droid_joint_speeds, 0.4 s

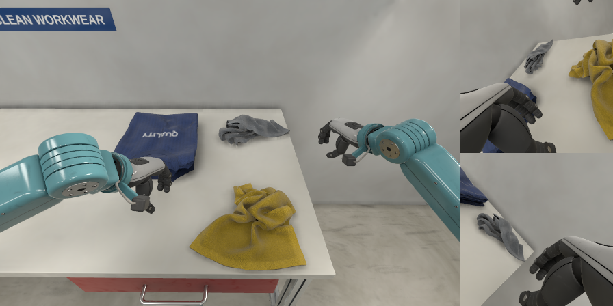R joints 45 40 -27 97 36 -57 18, 638 -276 951, 34 7 -94, 92 19 34, 31, tips 15 24 124, 21 70 125, 4 70 126. L joints 60 48 -55 130 43 -87 51, 462 161 953, 0 0 -100, -96 27 0, 43, tips 15 -17 125, 21 -76 126, 4 -76 125. Torso joints 288. Base. Head 0 41. Camera 159 -1 1351, 75 0 -66, 0 -100 0

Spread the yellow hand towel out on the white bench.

[0.00, 0.00, 0.00, 0.01, -0.01, -0.01, 0.00, 0.68, 0.000, 0.000, 0.000, 0.000, 0.000, 0.000, 0.000, 0.000, 0.000, 0.00, 0.01, 0.00, 0.00, 0.00, 0.01, 0.00, 0.55, 0.000, 0.000, 0.000, 0.000, 0.000, 0.000, 0.000, 0.000, 0.000, 0.000, -0.035, -0.096, -0.017, 0.00, 0.00]
